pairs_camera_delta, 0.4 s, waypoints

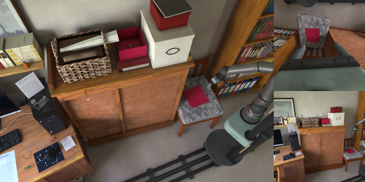R 664 -59 1833, -5 43 90, -89 39 -24, 100. Base. Camera 2602, -2 -54 -84

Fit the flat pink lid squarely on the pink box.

position x=+0 y=-1 z=+0 | base forward=-25 left=-80 turn_left=+0.0
